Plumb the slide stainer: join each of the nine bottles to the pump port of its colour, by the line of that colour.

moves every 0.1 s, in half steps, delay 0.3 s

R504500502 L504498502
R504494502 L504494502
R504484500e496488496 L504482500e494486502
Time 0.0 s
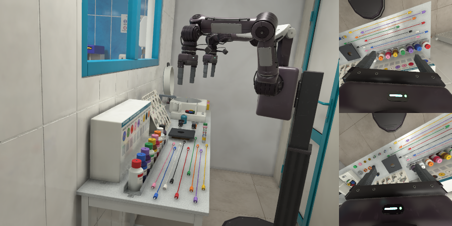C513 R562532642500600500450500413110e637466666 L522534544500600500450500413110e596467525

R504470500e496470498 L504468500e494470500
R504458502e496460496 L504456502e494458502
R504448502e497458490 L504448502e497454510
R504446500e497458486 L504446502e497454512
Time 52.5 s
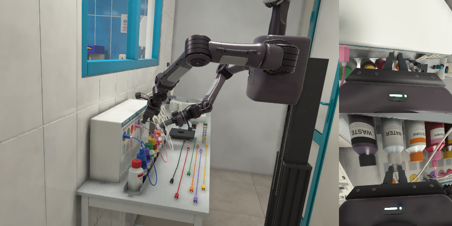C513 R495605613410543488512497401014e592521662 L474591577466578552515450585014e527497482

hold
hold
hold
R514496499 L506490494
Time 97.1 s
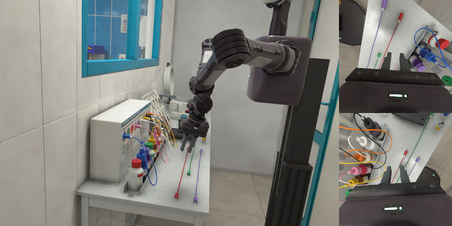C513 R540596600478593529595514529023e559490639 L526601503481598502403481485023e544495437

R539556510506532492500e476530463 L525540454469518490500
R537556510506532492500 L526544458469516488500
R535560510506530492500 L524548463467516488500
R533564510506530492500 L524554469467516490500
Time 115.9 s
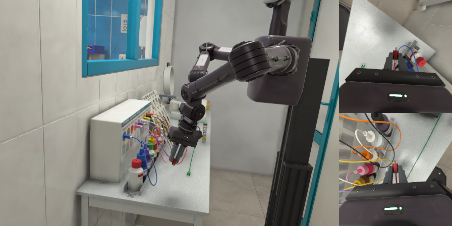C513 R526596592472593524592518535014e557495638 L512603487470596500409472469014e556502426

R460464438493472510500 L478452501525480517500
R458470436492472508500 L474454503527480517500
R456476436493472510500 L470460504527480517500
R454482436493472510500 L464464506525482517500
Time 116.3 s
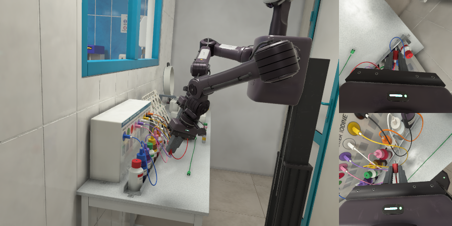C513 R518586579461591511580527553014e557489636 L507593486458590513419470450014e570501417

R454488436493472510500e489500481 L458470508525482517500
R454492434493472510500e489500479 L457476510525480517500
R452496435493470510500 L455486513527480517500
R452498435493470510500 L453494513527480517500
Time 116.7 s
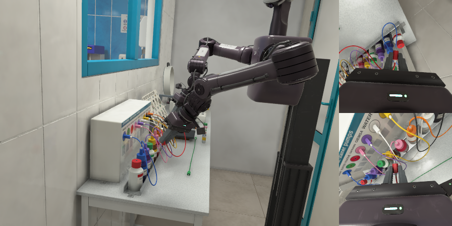C513 R508582564454589498565535567014e554489632 L500584487445580523431472433014e579501413

R452496435493472510500 L453502513525480517500
R452498437493472510500 L455508513525480519500
R449504441493472510500e486514471 L459518512525480519500
R445512449490472509500e486518473 L463528510525480517500e447524525
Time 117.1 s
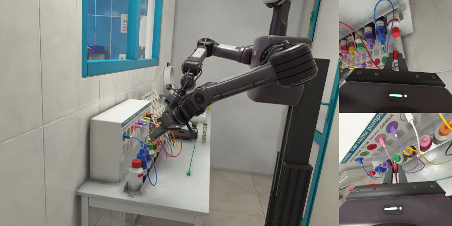C513 R497581549450585483546543578014e552490627 L489582489432568528446480418014e579502413

R440524465490472509500 L470538508527480517500e446526529
R439534483492474508500 L476542507525482517500
R452536497494482506500 L484546507519486513500
R466528506498492504500 L492542504513490509500
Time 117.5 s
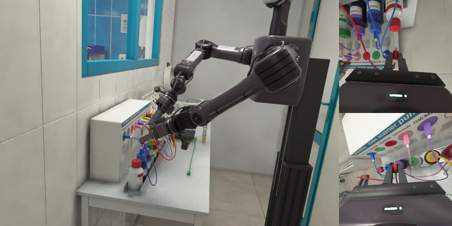C513 R484583536450580467525550583014e549493621 L479587491420553529461491408014e571506416

R486514507 L498524502
R500504504 L502506502
R504498502500500500500 L504498502
hold
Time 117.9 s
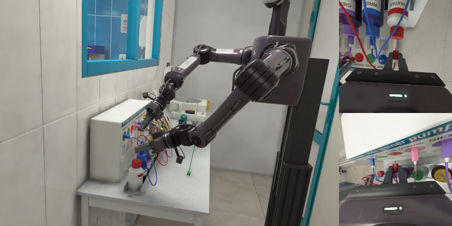C513 R474590535451577459513553584014e547499618 L475597492413542527470500404014e562514423

hold
R500500504
hold
hold
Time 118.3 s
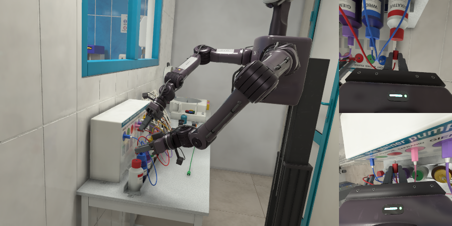C513 R474590535451577459513553584014e547500617 L476598492413542527471500404014e561515424

hold
hold
hold
hold
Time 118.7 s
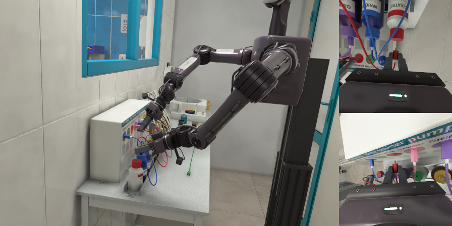C513 R474590535451577459513553584014e547500617 L475598492413542527471500404014e561515424

hold
R496498504498498502500 L502510502
R488496505 L504520504
R486498507 L504520504
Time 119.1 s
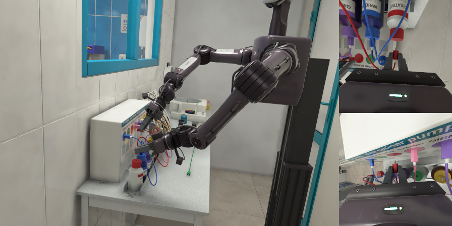C513 R474590535451577459513553584014e547500617 L475598492413542527471500404014e561515424

R488498505 L502514502
R490498505 L502512502
R490496503 L504514502500500498500
R492498502 L504520498500500496500
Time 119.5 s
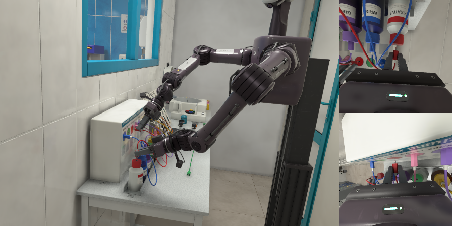C513 R471590536451576458512553584014e547500617 L475601492413542527471500404014e560517425

R492500504 L506530496498500492500
R492500502 L508540494495500490500
R490502503 L510550493493500488500
L512548493e489506511
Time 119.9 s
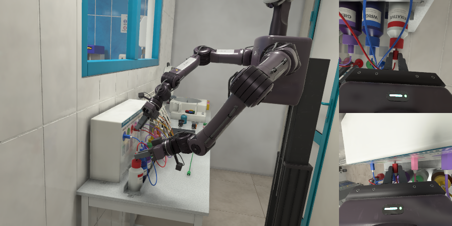C513 R470590536451577458512554584014e547501616 L476604492413542527470501404014e559519426

L512546493
hold
R488500505 L510544493
R478498509502504502500 L504530496495500490500
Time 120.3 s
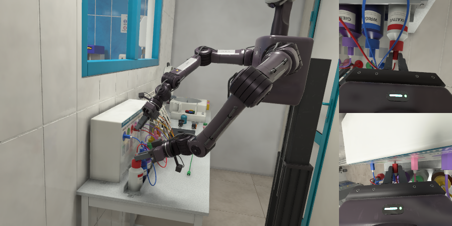C513 R470590536451576458512554584014e547502615 L476605492413542527471501404014e558520428

R465496514502506506500 L498518500498500494500
R453494521502508508500 L494510502498500496500
R443492525500510508500 L490506503498500498500
R441492525 L490504503
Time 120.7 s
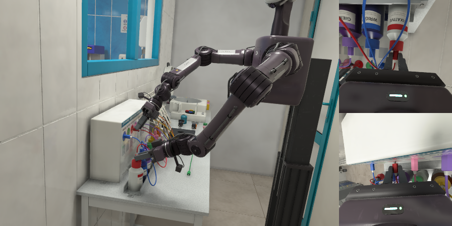C513 R469590536451577458512553584014e547502615 L476605492413542527471501404014e557520428

L490504503
R449492525
R453492523
R469494518501506510500 L494502502
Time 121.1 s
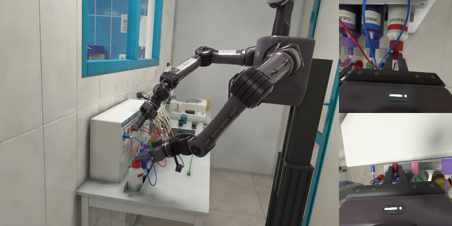C513 R468590536452577458513553584014e547503614 L475605492413542527471501404014e557520428

R485494511500504506500e500488502 L500498500
R498496504500502504500 L502494502500500502500
R506496502500500502500 L504492502
R508496502
L502490502
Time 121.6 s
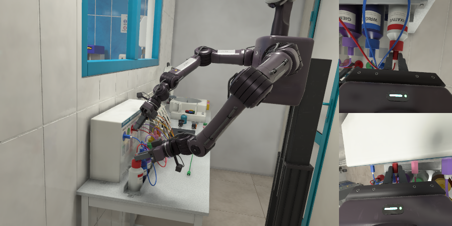C513 R468590536451577458512554584014e547501615 L475605492414542527471501404014e558519427

hold
hold
R508496502500500500517 L502490502500500504517
hold
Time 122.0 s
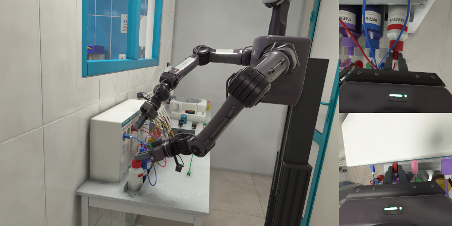C513 R468590536451576458512554584014e547500616 L475605492414542527471500404014e558519427

hold
hold
hold
hold
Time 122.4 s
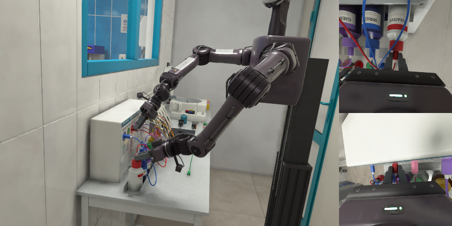C513 R468590536451576458512553584015e547500616 L475605492413542527470500404014e559519427

R506492506 L514498497
R519474515 L539486490
R536456526502508498500 L563472484496504496500e546480463
R558448531506518494500 L575464480485510491500
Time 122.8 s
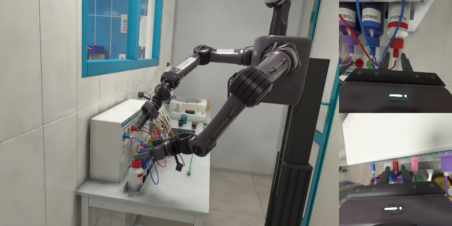C513 R469590536451576458512553584031e547500616 L476604492413541527471500404031e559519426

R575454524506524494500 L573464480479516487500
R587472513506526492500 L563470484475520485500
R591490507507528490500e502482498 L558476491473520483500
R592500505507528490500e495486484 L556478497473520483500
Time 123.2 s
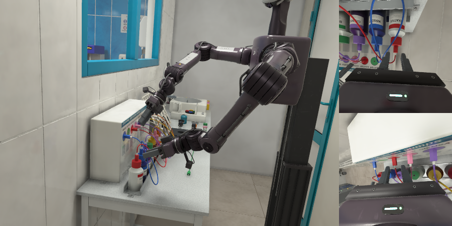C513 R475582541450578463518552584031e549493622 L487599489415546528467497406031e568514419

R595502507507528490500e493494480 L556482507473522483500
R597506517507530490500e493496480 L557488519473522483500
R592510533507530490492e493500482 L554494533473520483492
R583516551507530490500e498502494 L547500545473520481500
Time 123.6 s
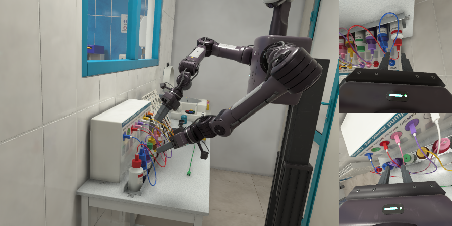C513 R495578543449583477538546580031e550489624 L500593486426560529453484413031e582505412

R570522566507530490500e500506502 L537506552473520481500
R557526579507530490500e505504514 L529512556473520483500
R545528586507530490500 L527516557471522484500
R539528590507530490500 L525516557471522482500
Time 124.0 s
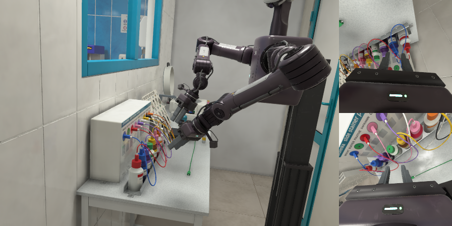C513 R514580549452587492558539572031e550488622 L512592492439575526437474427031e583503412

R537530590507530490500e514496527 L525514555473520481500
R537528592507530490500e513486521 L527514557473520483500e385502597
R535526590507530490500e516494527 L527514555471520484500e392502610
R535526588507530490500e518506533 L525514555471520484500e408506615
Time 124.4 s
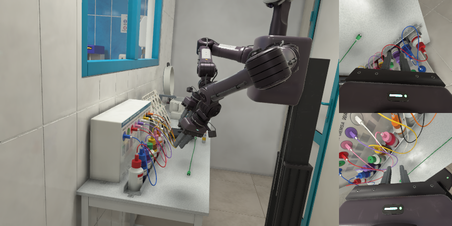C513 R524586567458591507576530558023e552490628 L517595504453586518423470444023e563506421

R535528588507530490500 L525514557471520484500e421498625
R535528590507530490500 L525514559471520482500e432482636
R535528590507530490500 L527516557473520481500e450472637
R535526588507530490500 L527518555473520483500e464466638
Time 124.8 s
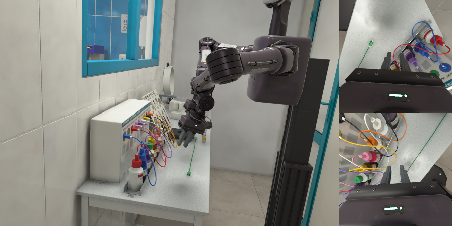C513 R531593587469593521589521540023e556489634 L522598517466594506412471463023e540507443

R535530584508528492500 L527524551473522483500e480474635
R535536580508528492500 L527530547473522483500e492480635
R534546572507528490500e524538529 L526538541473520483500e509490628
R532556566507530490500 L522544533473520483500
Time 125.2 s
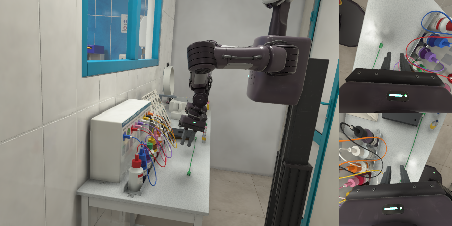C513 R538599607482593531597512519023e561491643 L527602529479597490404477483023e528502473

R529566554508528492500 L521550523475522483500e524534599
R526574539506526492500 L521558511475522483500e529548587
R521570525504518494500 L516562501479516487500e530556566
R517558513504508498500e500546494 L514560495488508493500e524556539
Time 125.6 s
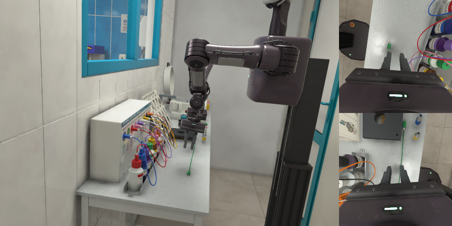C513 R546610624497592539600504498023e567498649 L532611538488595472401488502023e529501500

R508536504 L510544493496504498500e515542515
R506514500500500500500
R502500498 L502502496
hold
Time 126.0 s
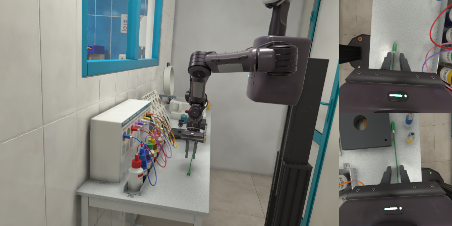C513 R550625631507591541599500484023e566508648 L535624540494591458401500515023e535512515

hold
hold
L502500498
R502496496 L502500496
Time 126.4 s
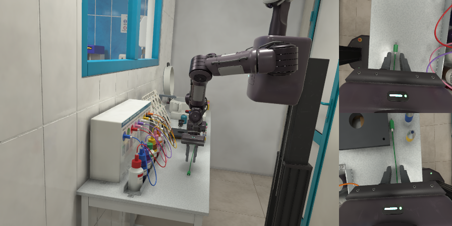C513 R550627631507591541599500484023e566510648 L536627539493591458401500516023e535514515

hold
L502498496
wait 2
L500516492
L499534484
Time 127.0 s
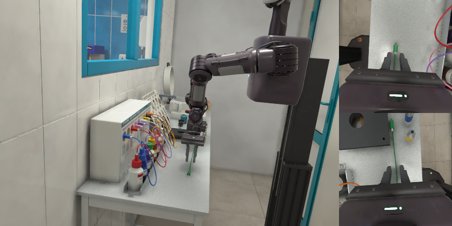C513 R550627631507591541599500484023e566510648 L536627539493591458401500516023e535514515

L499542478
L499540476e505534490
L499534482e505534488
L499524486500498500500e505528490
